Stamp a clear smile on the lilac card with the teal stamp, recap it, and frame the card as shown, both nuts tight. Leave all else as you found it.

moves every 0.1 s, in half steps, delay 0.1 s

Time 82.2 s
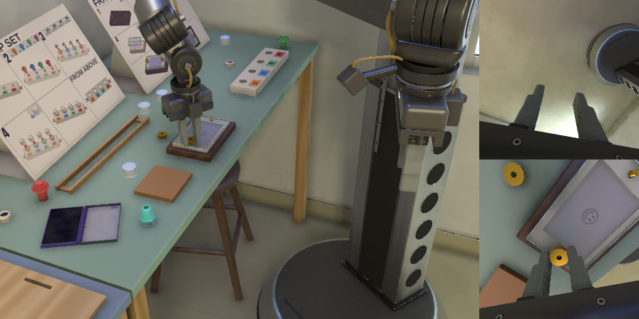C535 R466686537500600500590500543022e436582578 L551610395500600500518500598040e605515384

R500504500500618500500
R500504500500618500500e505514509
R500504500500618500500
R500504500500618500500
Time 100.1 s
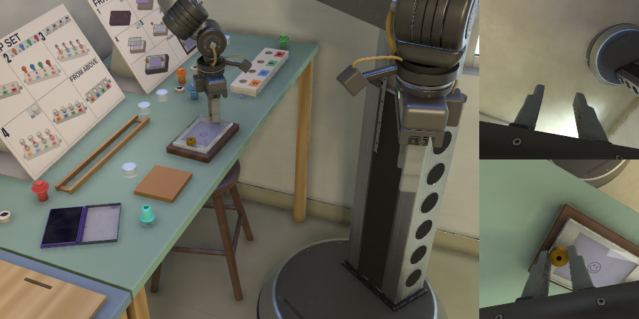C535 R480686564500600500518500402023e443590608 L550610395500600500518500598040e605515384

R500504500500618500500
R500504500500620500500e500502497
R500504500501620499500
R500504500501620499500
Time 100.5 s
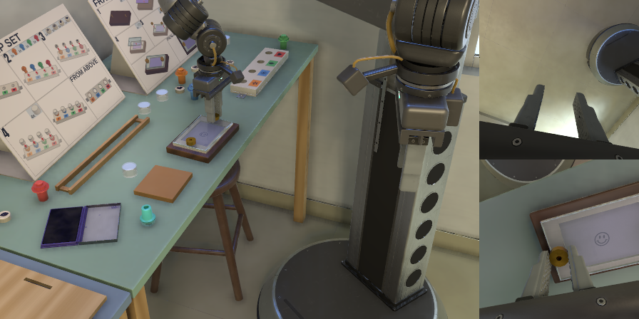C535 R480686564500600499444499417023e444591609 L551610395500600500518500598040e605515384

R500504500501620499500
R500504500500618500500
R500504500500620500500
R500504500500620500500e501504499
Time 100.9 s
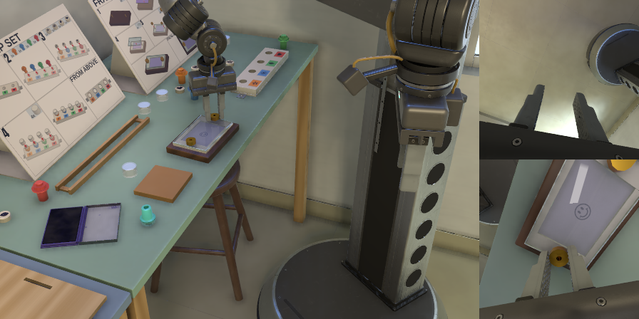C535 R480686564500600500402500482023e444592609 L551610395500600500518500598040e605515384

R500504500500620500500
R500504500500618500500
R500504500500618500500
R500504500500612500500
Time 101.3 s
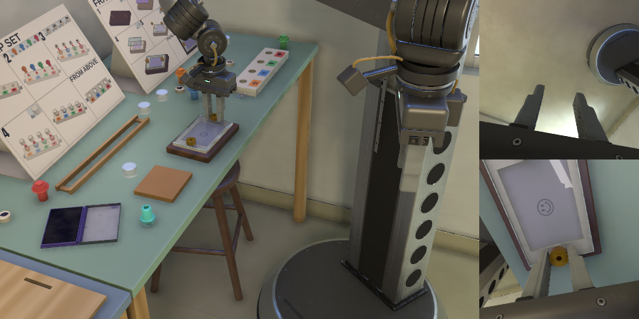C535 R480686564500600500418500557023e444592610 L551610395500600500518500598040e605515384

R500504500500576500500
R500504500500536500500
hold
hold
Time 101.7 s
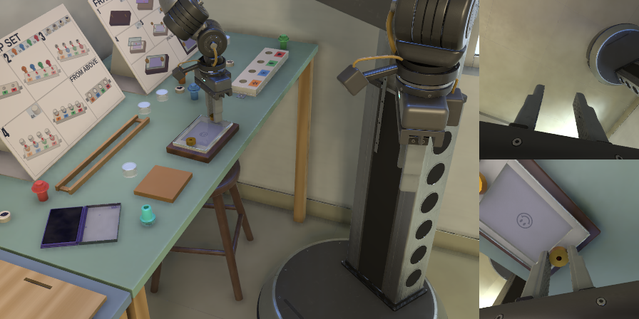C535 R480686564500600500449500586023e445593610 L551610395500600500518500598040e605515384

hold
R500504500500500500510
hold
hold
hold
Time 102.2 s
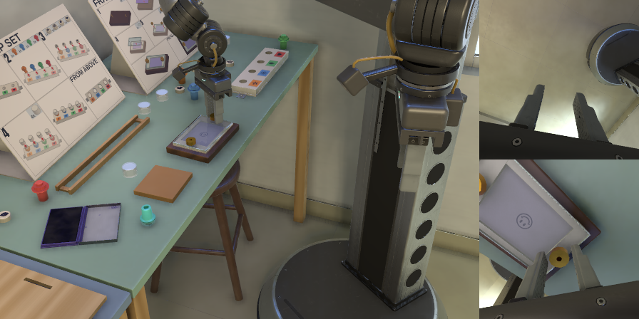C535 R480687564500600500449500586033e445593610 L550610395500600500518500598040e605515384

R500498500500476500500
R500496500500432500500e495490494
R500494500500396500500
R500494500500380500500
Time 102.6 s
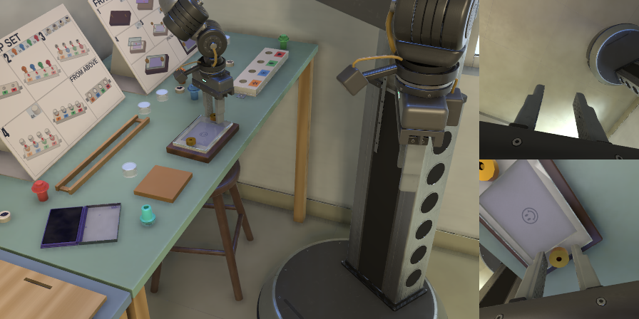C535 R480686564500600500428500570033e445593610 L550610395500600500518500598040e605515384

R500496500500378500500
R500496500500376500500
R500498500500376500500e493492493
R500498500500376500500
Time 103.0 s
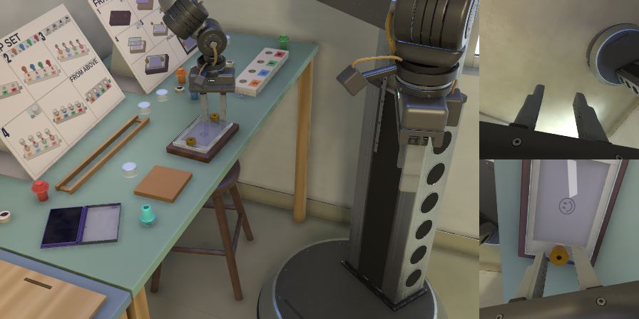C535 R480685564500600500400500495033e444592610 L550610395500600500518500598040e605515384

R500500500500378500500
R500500500500380500500
R500500500500378500500
R501500501500378500500e496494493
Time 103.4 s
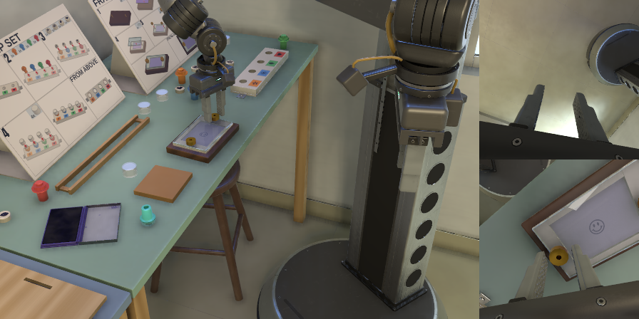C535 R480685564500600500435500424033e444591609 L550610395500600500518500598040e605515384

R500500500500378500500
R500500500500378500500
R500500500500378500500
R500500500500378500500
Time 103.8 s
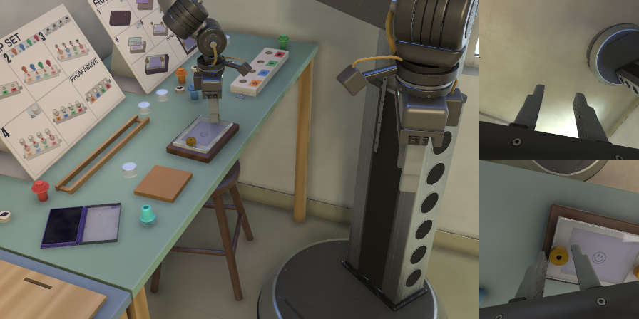C535 R480685564500600500511500401033e443590608 L550610395500600500518500598040e605515384

R500500500500378500500e496496496
R500500500500378500500
R500500500500378500500
R500500500500378500500e496496498
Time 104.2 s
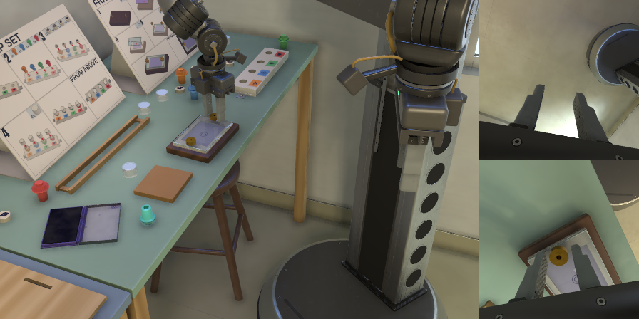C535 R480685564500600500579500439033e442590607 L550610395500600500518500598040e605515384

R500500500499378499500
R500500500499376499500
R499500501500376500500e496494498
R500500500500378500500
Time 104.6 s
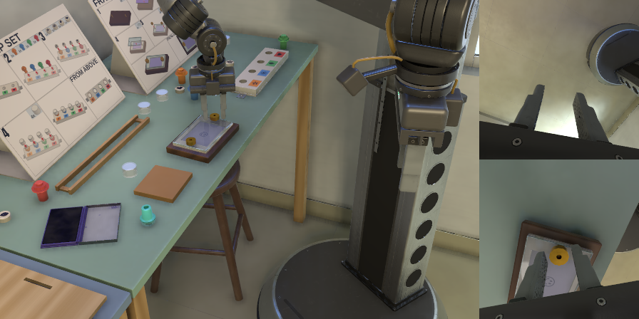C535 R480685564500600500599500516033e442589607 L550610395500600500518500598040e605515384

R500498500500378500500
R500500500500378500500
R500500500500400500500
R501500501500446500500
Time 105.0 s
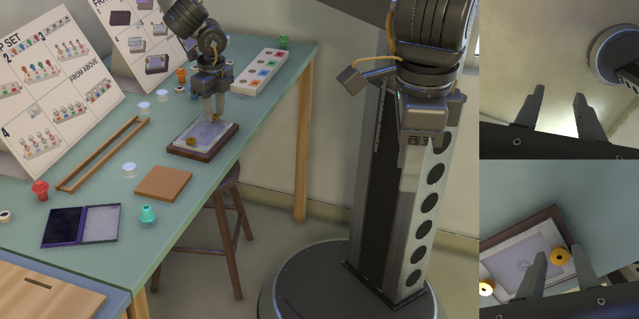C535 R480685564500600500556500583033e442589606 L550610395500600500518500598040e605515384

hold
hold
hold
R500500500500500500466
Re497496497
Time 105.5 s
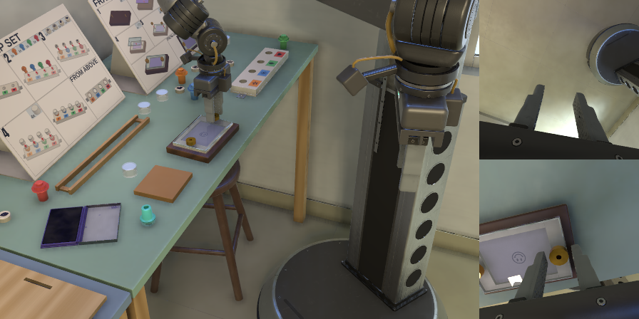C535 R480685564500600500544500590033e442589606 L550610395500600500518500598040e605515384

hold
hold
R500500500500508500500
R500502500500546500500
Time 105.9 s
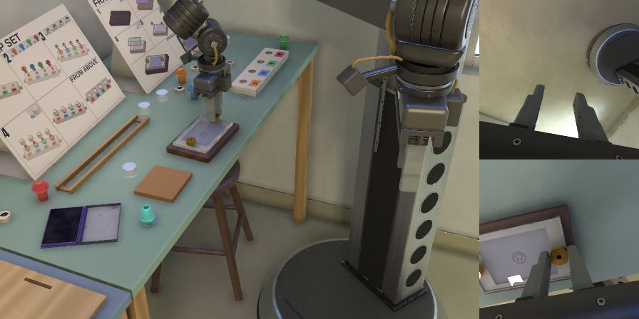C535 R480685564500600500544500590023e441588606 L550610395500600500518500598040e605515384

R500504500500588500500
R500504500500614500500e503504503
R500506500500620500500
R500506500500624500500
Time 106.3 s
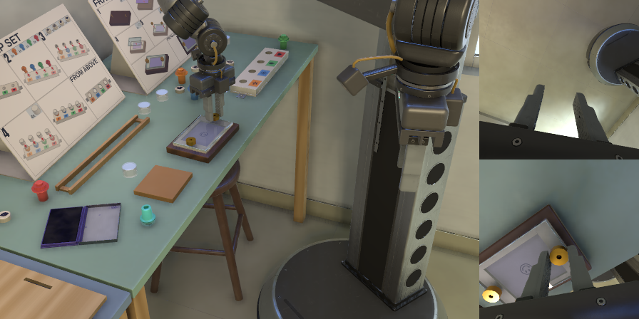C535 R480685564500600500579500561023e442589606 L551610395500600500518500598040e605515384

R500506500500626500500
R500506500500624500500e503506503
R500506500500624500500
R500506500500622500500
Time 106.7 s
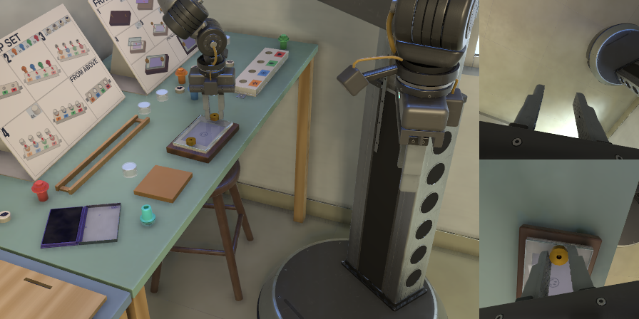C535 R480685564500600500599500483023e442589607 L551610395500600500518500598040e605515384

R500506500500624500500
R500506500500624500500e501504501
R500506500500624500500
R500506500500624500500
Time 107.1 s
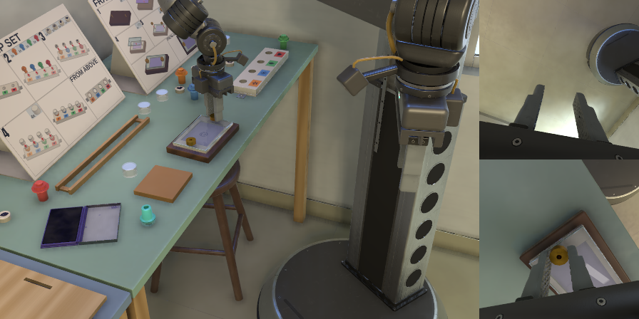C535 R480685564500600500556500417023e443590608 L551610395500600500518500598040e605515384

R500506500500626500500
R500506500500624500500
R500506500500624500500e503504500
R500506500500624500500
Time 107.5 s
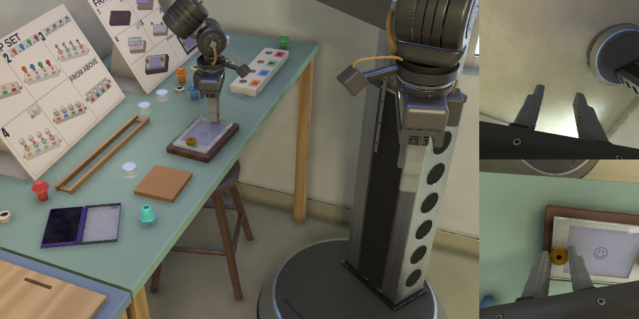C535 R480685564500600500478500402023e444591609 L551610395500600500518500598040e605515384

R500504500500624500500
R500504500500624500500
R500504500501624499500
R500504500501624499500e501504499
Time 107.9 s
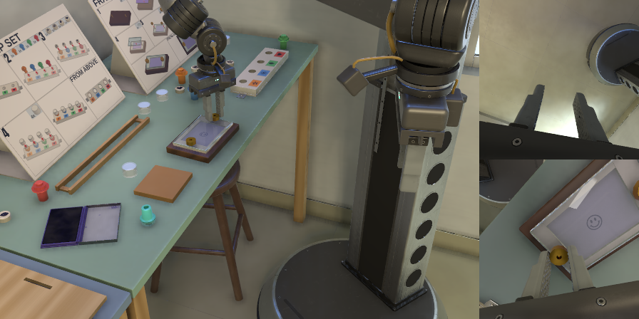C535 R480685564500600500414500449023e444591610 L550610395500600500518500598040e605515384

R500504500501624499500
R500504500500624500500
R500504500500624500500
R500504500500624500500e503504500
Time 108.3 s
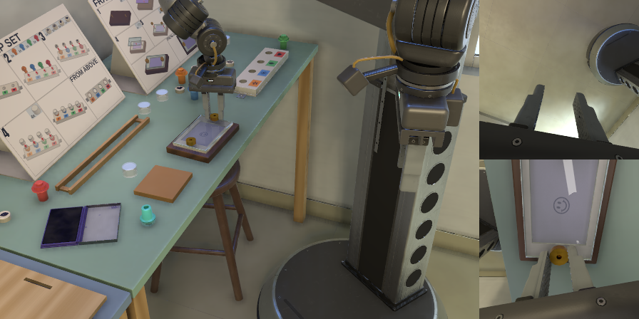C535 R480685564500600500404500528023e445592610 L551610395500600500518500598040e605515384

R500504500500616500500
R500504500500578500500
R500504500500536500500
hold
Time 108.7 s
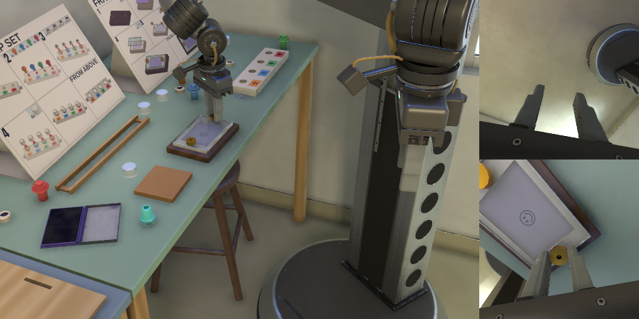C535 R480686564500600500446500584023e445593610 L551610395500600500518500598040e605515384

hold
hold
R500504500500500500510
hold
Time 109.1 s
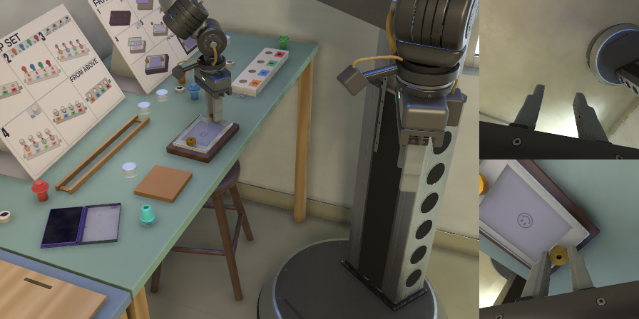C535 R480686564500600500449500586023e445593610 L551610395500600500518500598040e605515384

hold
hold
R500498500500476500500
R500498500500432500500
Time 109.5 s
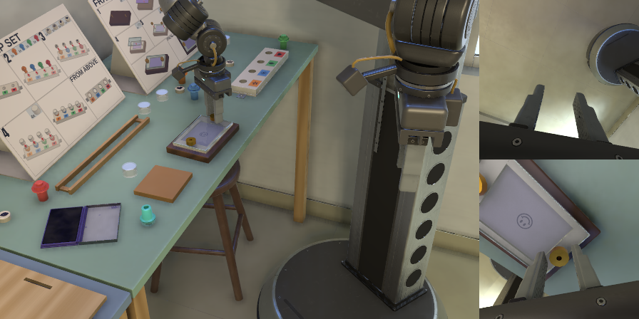C535 R480686564500600500449500586033e445593610 L550610395500600500518500598040e605515384

R500496500500396500500
R500498500500380500500e495494494
R500498500500378500500
R500500500500378500500
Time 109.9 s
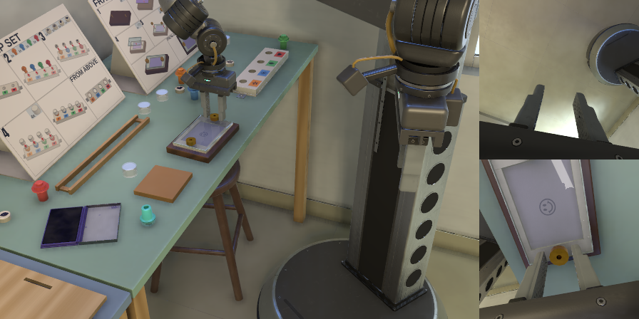C535 R480686564500600500407500536033e445593610 L550610395500600500518500598040e605515384

R500500500500378500500
R500500500500378500500e496494496
R500500500500378500500
R499500499500376500500
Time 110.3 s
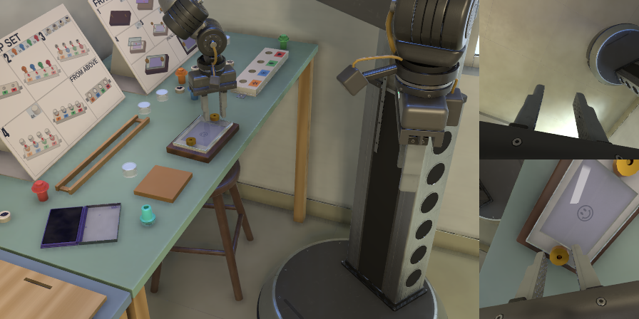C535 R480685564500600500410500457033e444592609 L550610395500600500518500598040e605515384

R500500500500378500500
R500500500500378500500e496496496
R500500500500378500500
R500500500500376500500
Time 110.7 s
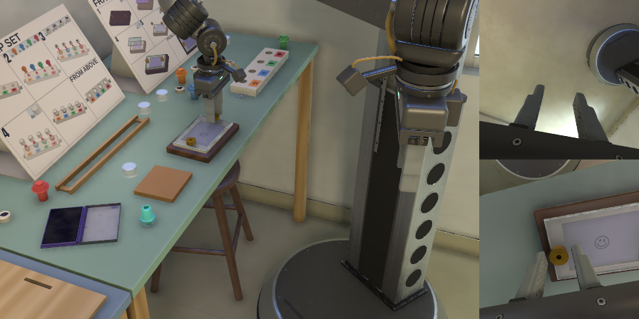C535 R480686564500600500470500405033e444591609 L550610395500600500518500598040e605515384

R500500500500376500500
R500500500500376500500e494494497
R500500500499378499500
R500500500499380499500
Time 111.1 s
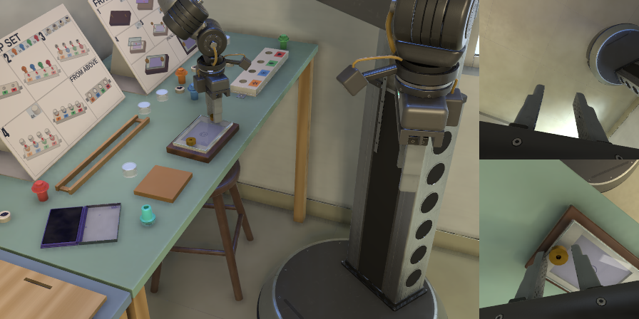C535 R480686564500600500549500413033e443591608 L550610395500600500518500598040e605515384

R501500501500378500500
R501500501500378500500e496496493
R500500500500376500500
R499500499500378500500
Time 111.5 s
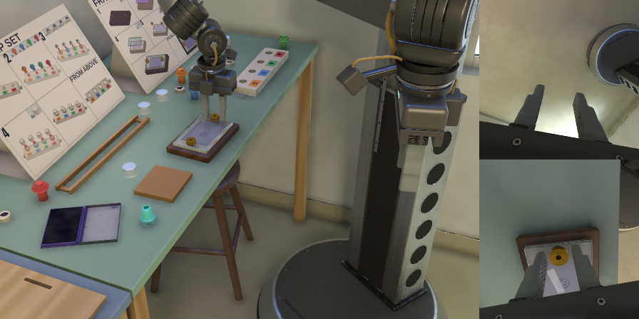C535 R480686564500600500597500476033e443590607 L550610395500600500518500598040e605515384

R500500500500378500500
R501500501499378499500e499494499
R501500501499378499500
R500500500500376500500
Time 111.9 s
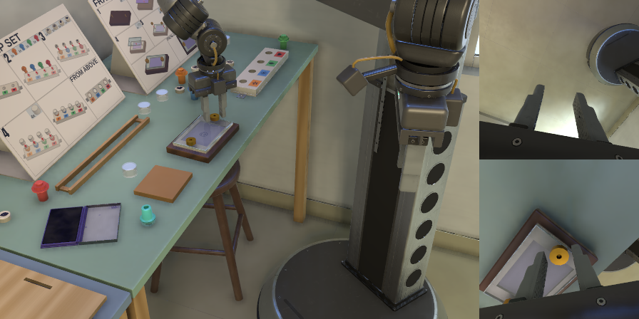C535 R480686564500600500584500554033e442589606 L550610395500600500518500598040e605515384

R500500500500402500500
R500500500500446500500
hold
R500500500500498500500
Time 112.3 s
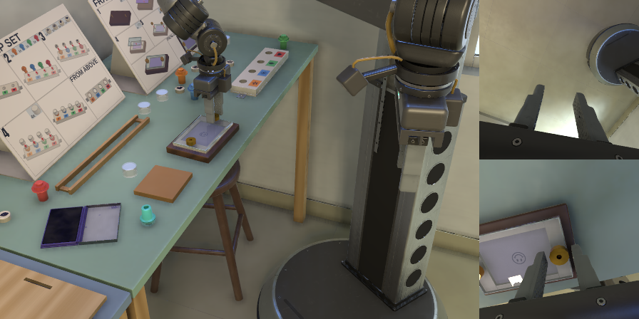C535 R480686564500600500544500590033e442589606 L550610395500600500518500598040e605515384

hold
R500500500500500500466
hold
hold
hold
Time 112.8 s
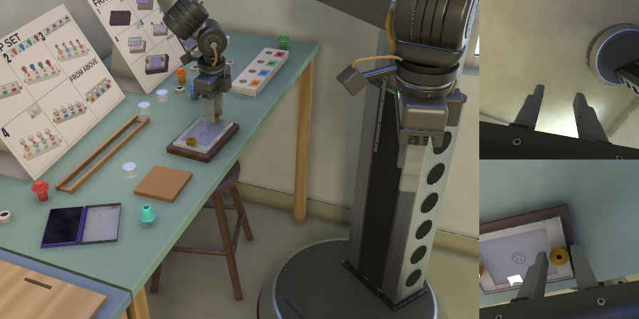C535 R480686564500600500544500590024e442589606 L550610395500600500518500598040e605515384

R500500500500508500500
R500500500500546500500
R500502500500588500500e501502501
R500504500500614500500
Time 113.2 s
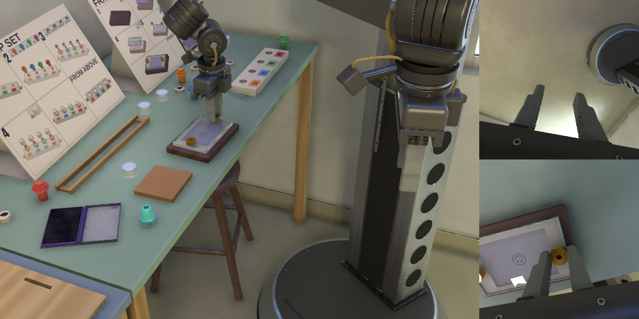C535 R480686564500600500552500585022e442589606 L550610395500600500518500598040e605515384

R500504500500620500500
R500504500500622500500e503504503
R500504500500622500500
R500504500500622500500
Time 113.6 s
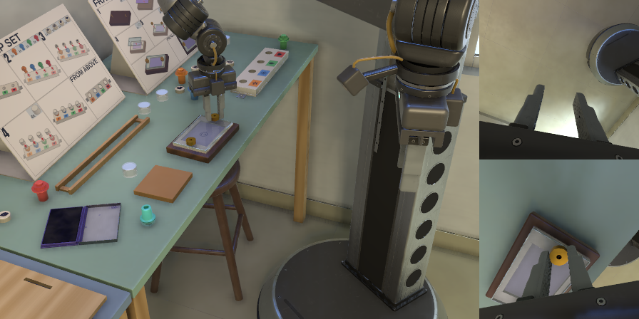C535 R480686564500600500597500524022e442590607 L551610395500600500518500598040e605515384

R500504500500624500500
R500504500500624500500e503504503
R500504500500624500500
R501504501500622500500
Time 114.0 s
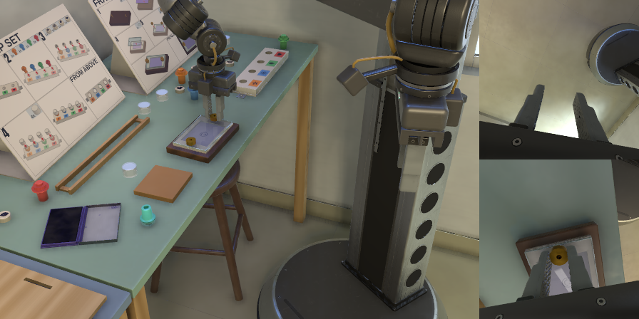C535 R480686564500600500584500446022e443590608 L550610395500600500518500598040e605515384

R501504501500622500500
R501504501500624500500
R500504500501624499500e500504497
R501504499501622499500
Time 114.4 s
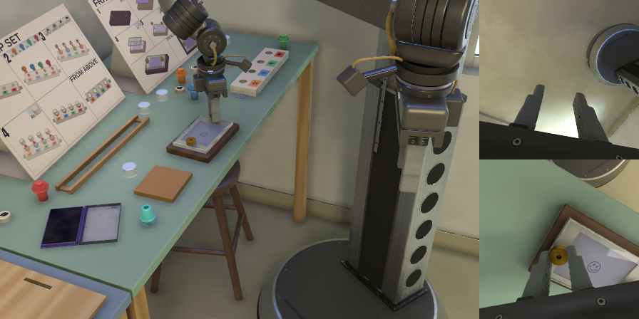C535 R480686564500600500518500402022e444591609 L550610395500600500518500598040e605515384

R501504499500622500500
R501504499500622500500
R501504499500624500500e503504500
R501504499500624500500
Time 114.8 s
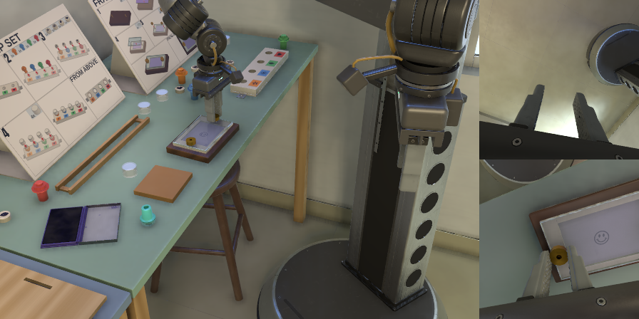C535 R480686564500600500441500419022e444592609 L550610395500600500518500598040e605515384

R501504499500622500500
R501504499500622500500
R501504499500624500500
R501504499500624500500e501504501
